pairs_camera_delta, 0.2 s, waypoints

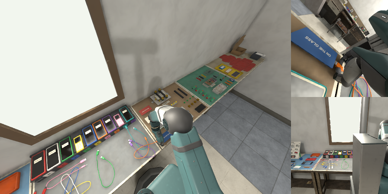R 98 354 780, -11 68 72, 43 69 -58, 3, tips 18 35 106, 19 62 107, 6 44 64. Base. Head 52 50. Camera 825, 0 -64 -77

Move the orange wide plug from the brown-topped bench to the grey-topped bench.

position x=-1 y=-19 z=-22 rotation rx=+0.2 ry=-0.3 rz=-0.2 grip=-3 thumb thumb_x=+1 thumb_y=+9 thumb_z=-5 index index_x=+1 index_y=-10 index_z=-5 middle middle_x=+0 middle_y=+1 middle_z=-1 | base forward=+0 left=+0 turn_left=+0.0
